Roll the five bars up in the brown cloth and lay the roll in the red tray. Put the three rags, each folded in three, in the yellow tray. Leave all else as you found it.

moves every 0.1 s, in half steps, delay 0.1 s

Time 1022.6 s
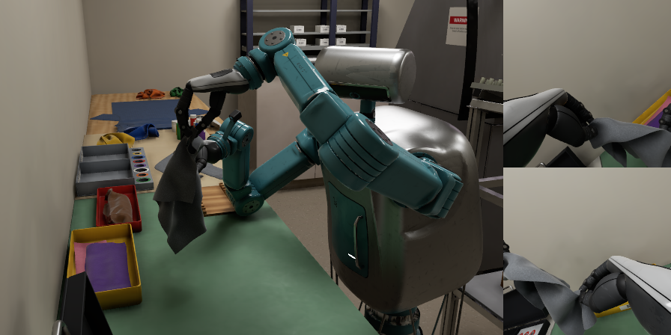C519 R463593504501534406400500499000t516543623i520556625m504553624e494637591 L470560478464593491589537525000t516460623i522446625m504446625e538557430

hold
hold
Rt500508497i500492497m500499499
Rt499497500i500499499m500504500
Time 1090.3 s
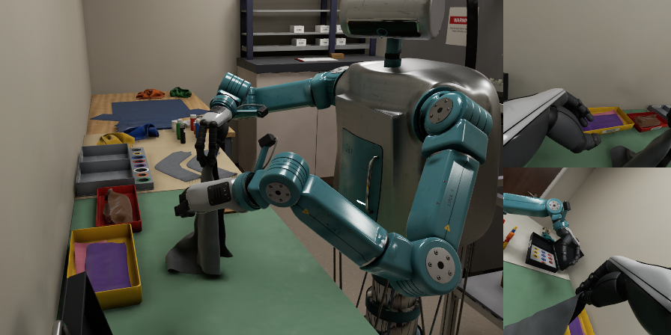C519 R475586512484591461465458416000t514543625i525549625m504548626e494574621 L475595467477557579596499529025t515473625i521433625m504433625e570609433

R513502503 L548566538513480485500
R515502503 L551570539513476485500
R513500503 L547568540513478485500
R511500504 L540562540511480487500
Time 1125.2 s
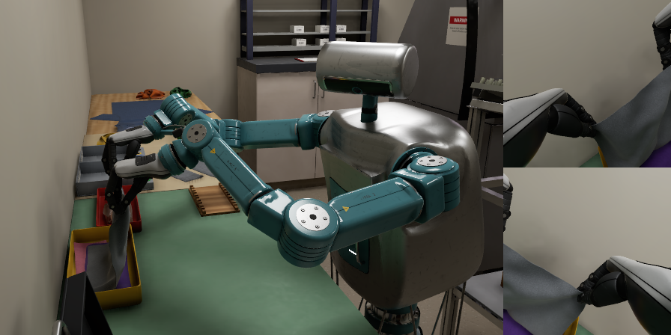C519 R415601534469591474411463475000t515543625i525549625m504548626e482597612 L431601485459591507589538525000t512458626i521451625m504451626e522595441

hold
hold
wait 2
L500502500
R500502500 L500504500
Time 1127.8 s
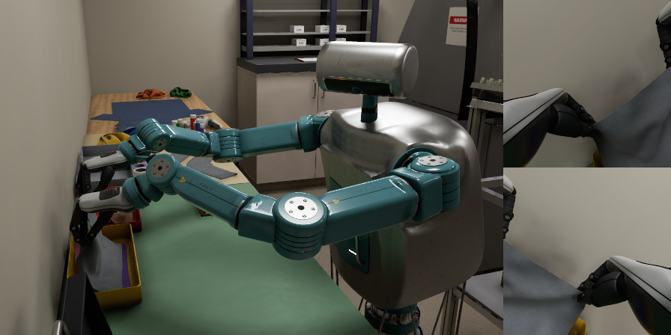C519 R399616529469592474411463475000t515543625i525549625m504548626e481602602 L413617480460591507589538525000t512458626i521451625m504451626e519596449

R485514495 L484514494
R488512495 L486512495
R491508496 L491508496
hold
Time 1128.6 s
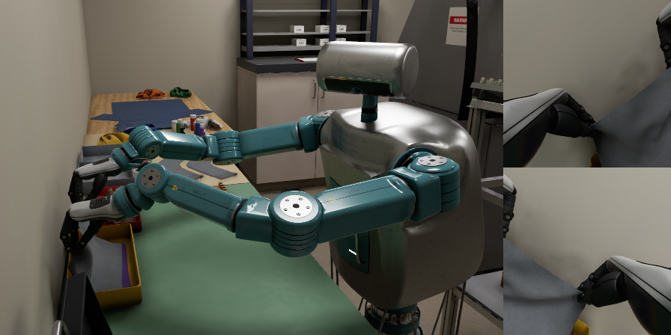C519 R395620528469592474411463475000t515543625i525549625m504548626e481602598 L409620478459591507589538525000t512458626i521451625m504451626e517597452

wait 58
R500502500 L500502500
R500504500 L500504500
R500510500 L500508500
R500514500 L500512500
R502516500 L502516500
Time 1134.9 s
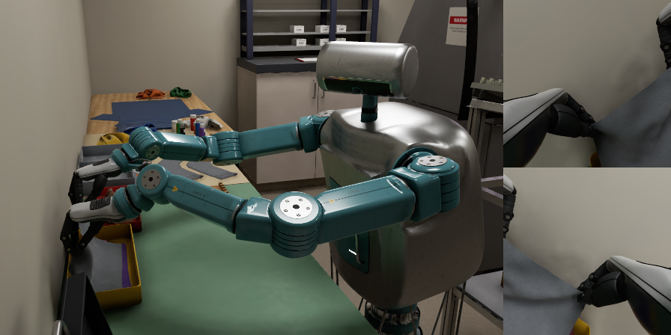C519 R395621528469592474411463475000t515543625i525549625m504548626e481603598 L409621478460591507589538525000t512458626i521451625m504451626e517597452

R504516501 L504516501
R511516504 L507514502
R514514505 L511514504
R515512505 L515512505
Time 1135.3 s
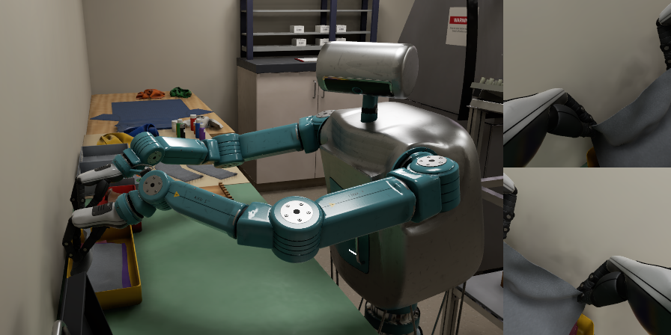C519 R397624528469591474411463475000t515543625i525549625m504548626e481605600 L410624478459591507589538525000t512458626i521451625m504451626e518600452

R519512504 L517510504e508506482
R520514506 L517512504e508504482
R518514506 L517512504
R519514504e505506519 L518512506
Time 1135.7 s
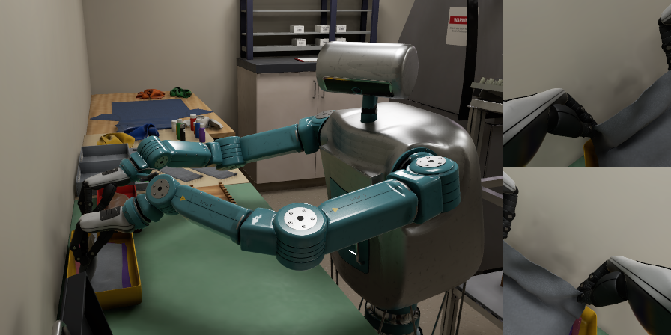C519 R400627529469591474411463475000t515543625i525549625m504548626e482608603 L413627479459591507589538525000t512458626i521451625m504451626e520601448

R519514504 L519514504
R517514504 L517516504
R517516504 L515516505
R515516505 L515516503
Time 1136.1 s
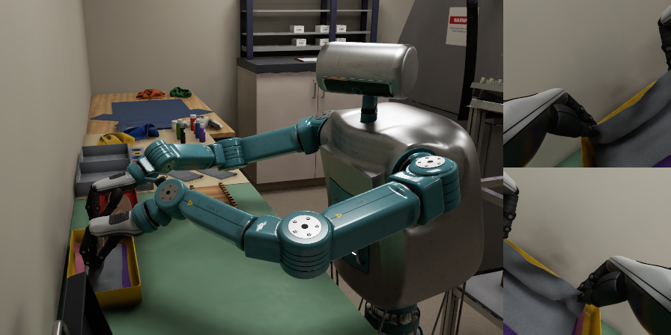C519 R404630530469591474411463475000t515543625i525549625m504548626e483610607 L417630480459591507589538525000t512458626i521451625m504451626e521604445

R515516505 L515514503
R515514503 L515514503
R513514503 L513514503
R511514504 L513516503
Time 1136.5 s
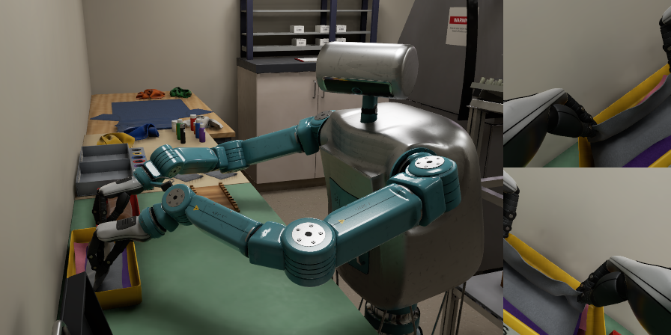C519 R408633531469591474411463475000t515543625i525549625m504548626e485613610 L421633481459591507589538525000t512458626i521451625m504451626e523607443

R513516503 L513516503
R513516503 L511514504
R511514504 L511514504
R511512504 L511514504
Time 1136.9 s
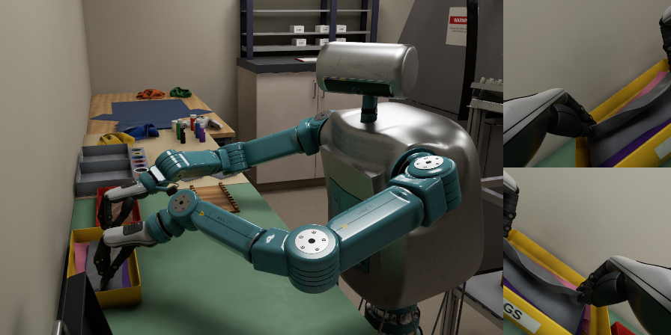C519 R411636531469591474411463475000t515543625i525549625m504548626e486615611 L423636481459591507589538525000t512458626i521451625m504451626e525609442

R511512504 L511512502
R509510502 L509510502
R506510501 L509510502
R504508501
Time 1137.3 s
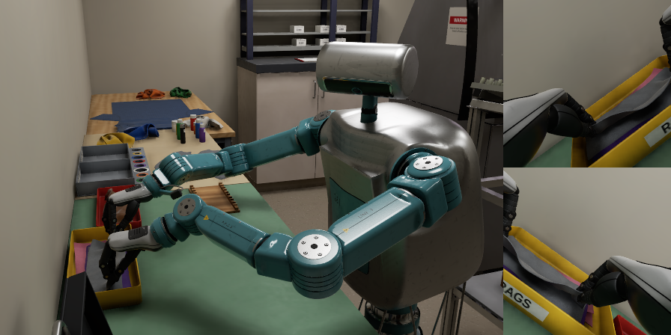C519 R413639532469591474411463475000t515543625i525549625m504548626e487616613 L425639482459591507589538525000t512458626i521451625m504451626e526611441

L502502500
R502500500
hold
hold
hold
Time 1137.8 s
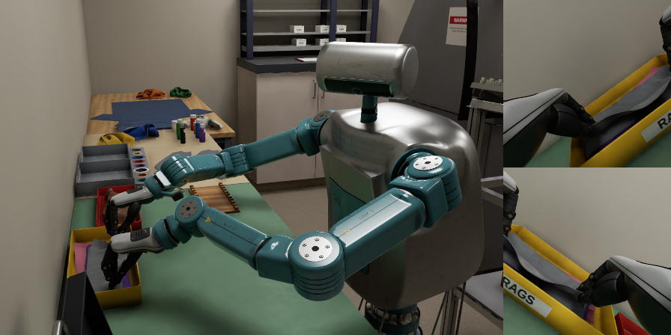C519 R413640532469591474411463475000t515543625i525549625m504548626e487617613 L426640482460591507589538525000t512458626i521451625m504451626e526612440

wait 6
R496502499501500494500 L498502500501500494500
R494502499502500489500 L496502499502500489500
R491502498503500487500 L493502498503500487500
R491500498503500487500 L493502498505500486500
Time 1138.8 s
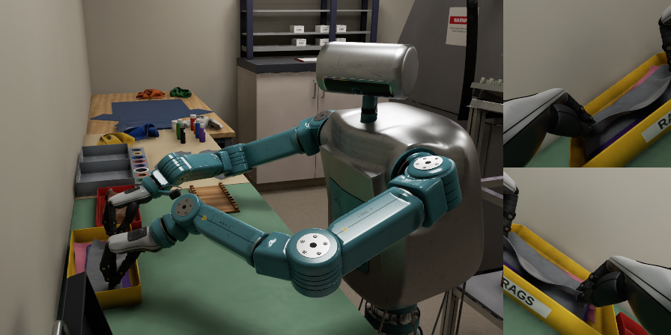C519 R413640532474593474409468475000t515543625i525549625m504548626e487616612 L426640482464593508591533525000t512458626i521451625m504451626e525610441

R491500498503500487500 L493500498505500486500
R493500498503500487500 L494500499503500487500e488478511
Lt505474490
R500500500501500498500
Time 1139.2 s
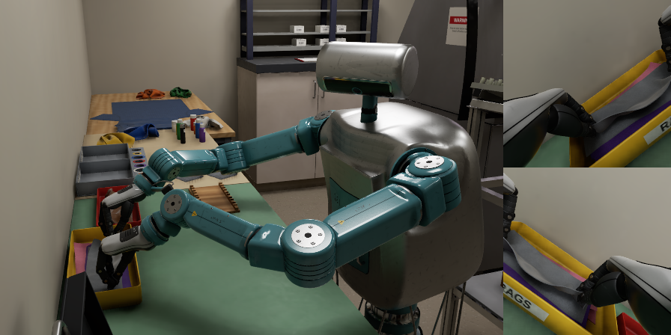C519 R411640532483596477406477474000t515543625i525549625m504548626e485613609 L425640482473596511594523526000t512458626i521451625m504451626e523607444

R500500500 L500500500500500498500
L500500500
L500500500500500500500
hold
hold
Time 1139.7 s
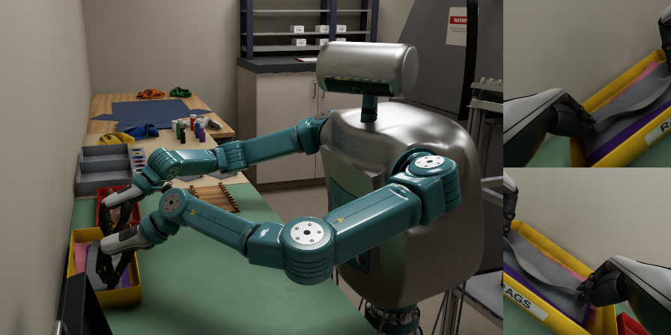C519 R411640532483596477406477474000t515543625i525549625m504548626e484613608 L425640482474596510594523526000t512458626i521451625m504451626e523606444

hold
Li498514494
Rt502515494i496492496m501497497 Lt504482494i499508496m500504497
Rt501501498i496503499m500506499 Lt503498498i499497500m500495499
Rt500491499i497509500m500512500 Lt503508499i499490500m500489499
Rt501489500i499509500m500513500 Lt503511499i499486501m500489499
Rt502489500i499511499m500510500 Lt503511499i499490499m500491500
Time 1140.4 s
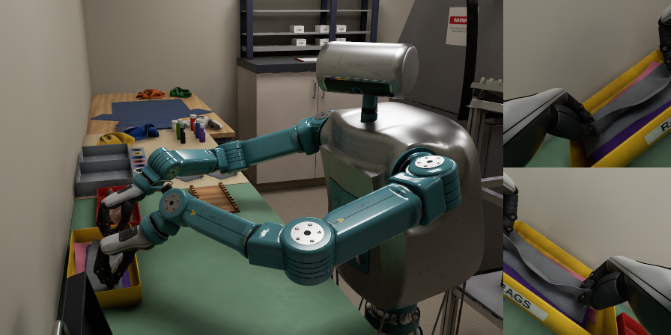C519 R411640532483596477406477474000t514541624i522553626m504554625e484613608 L425640482474596510594523526000t513459625i521446626m504446625e523606444

Rt501495500i499506500m500504500 Lt501505499i500496499m500496500
Rt500499500i499502500 Lt500501500i500501499m500499500
Rm500499500 Lm500501500
hold
hold
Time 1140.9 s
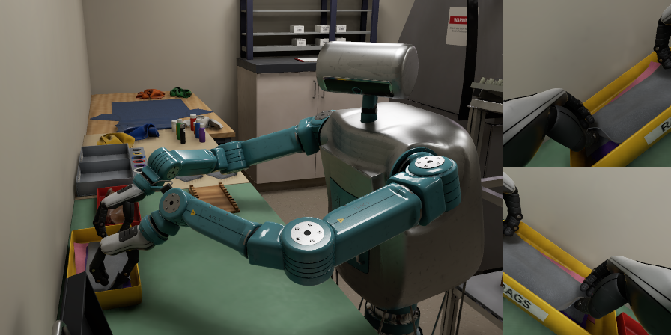C519 R411640532483596477406477474015t515532624i521562625m504562625e484613608 L425640482474596510594523526015t515468624i521438625m504438625e523606444

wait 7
R502498501 L502498501
R504496501 L504496501
R507494502 L506492501
R507492502 L508492500
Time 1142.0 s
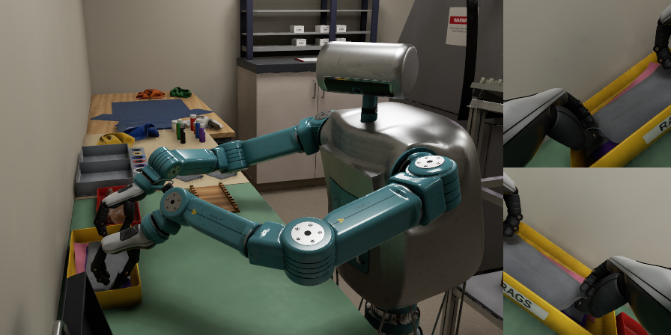C519 R412640532483596477406477474015t515532624i521561625m504562625e485613609 L425640482474596510594523526014t515468624i521439625m504438625e523606444

R507492502 L509492502
R509490502 L509490502
R509490504 L509490502
R509490504 L509490504
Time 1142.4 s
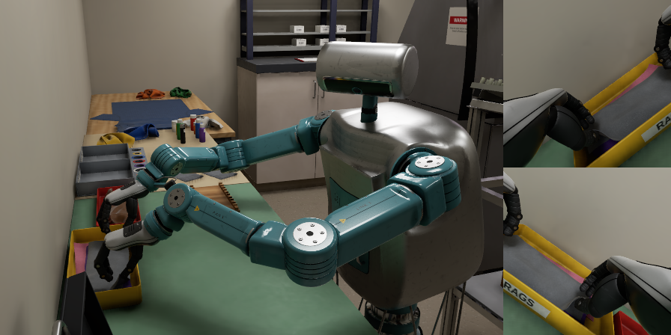C519 R414638532483596477406477474015t515532624i521561625m504562625e485612610 L427638482474596510594523526014t515468624i521439625m504438625e523606442

R511488502 L509488504
R511488502 L509488504
R511486502 L511488502
R509486504e498488511 L511486502
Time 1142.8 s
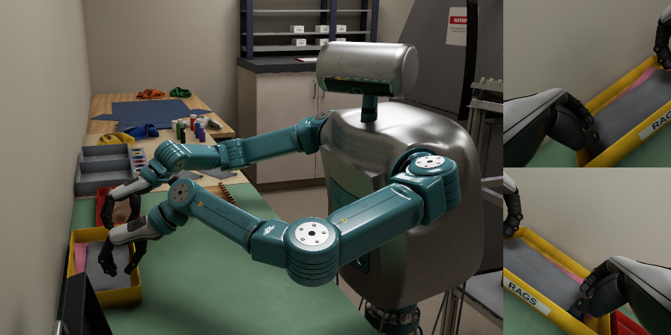C519 R416635533483596477406477474015t515532624i521561625m504562625e485612611 L429635483474596510594523526014t515468624i521439625m504438625e524605441

R511484504t500499500i500501500m500501500 L511482504t500501500i500499500m500499500
R514480505 L514478505
R515472505t500498500i500502500m500502500 L515474505t500502500i500498500m500498500
R515468505 L515470505
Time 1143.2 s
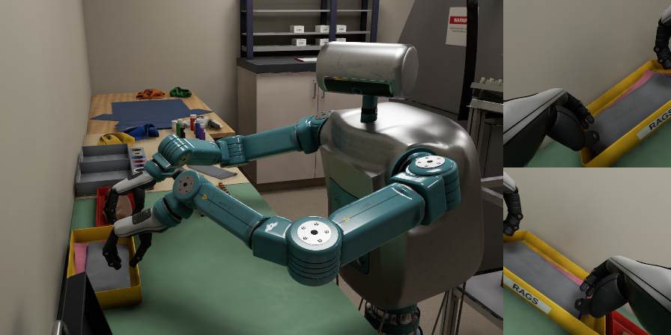C519 R419631534483596477406477474016t515531624i521562625m504563625e485610613 L432631484474596510594523526016t515469624i521438625m504438625e524604440

R517466504t500498500i500503500m500502500 L515466505t500503500i500498500m500498500
R518464506 L517464504t500502500m500498500
R517462504t500498500i500502500m500502500 L517464504t500502500i500498500m500498500
R515466505 L518466506m500498500
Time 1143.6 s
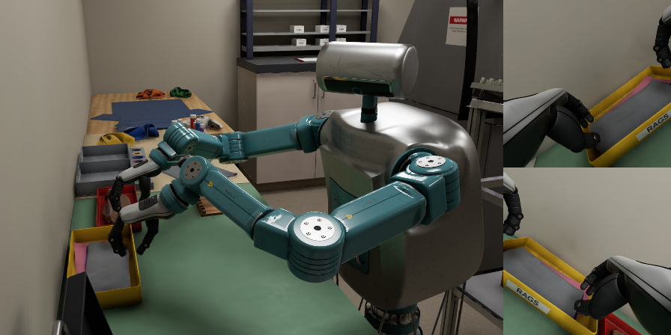C519 R422624535483596477406477474021t515529625i521565625m504565625e484607615 L436624485474596510594523526021t515471624i521436625m504435625e525601438

R514472505t500498500i500501500 L515470505t500501500i500498500
R509478504m500501500 L509478502t500501500
R504488501 L505488503e500486498
R502496500 L502496501
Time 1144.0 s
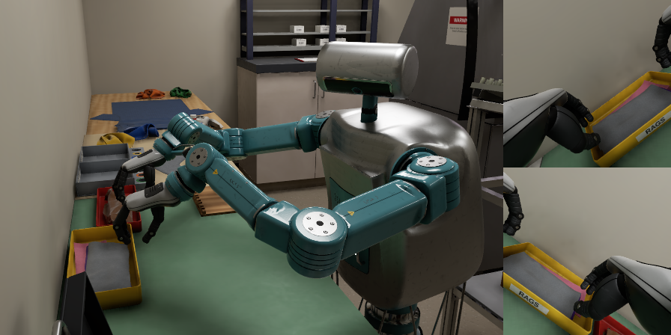C519 R425618536483596477406477474024t515527624i521566625m504566625e484605616 L438618485474596510594523526023t515472624i521434625m504434625e525599437

hold
hold
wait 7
R502498501i500501500m500501500 L504498499t500501500m500499500
R507496504t501498500i500503500m500502500 L510496498t500504500i500497500m500497500
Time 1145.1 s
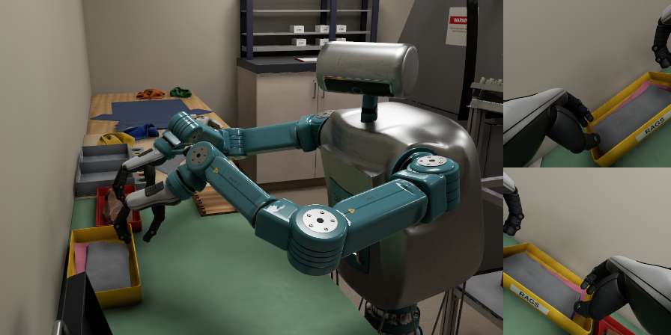C519 R425618536483596477406477474024t515527624i521566625m504566625e484604616 L439618486474596510594523526024t515472624i521434625m504434625e525597437

R517490510t501496500i500504500m500504500 L520490497i500496500m500496500
R527486516t500498500i500502500m500502500 L532486496
R533482519t500494500i500506500m500506500 L540480495t500506500i500494500m500494500
R534480523t500498500i500502500m500502500 L543480492t500503500i500497500m500497500
